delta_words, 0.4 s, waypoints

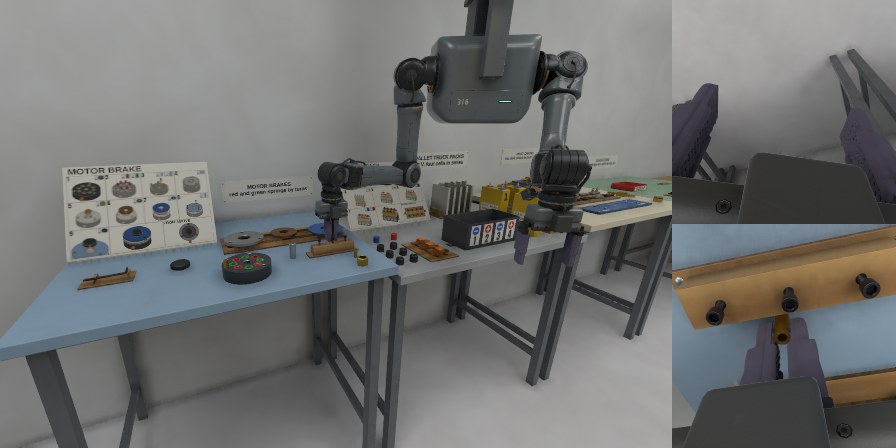R -16 358 976, -2 100 3, -92 0 -40, 11. L 475 295 660, 0 100 0, -100 0 10, 94. Base. Camera 1238, 0 31 95, 100 0 0

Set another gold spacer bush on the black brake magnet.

R left 27 up 59 near 29 ccw 3 close 4 L right 0 B500500500
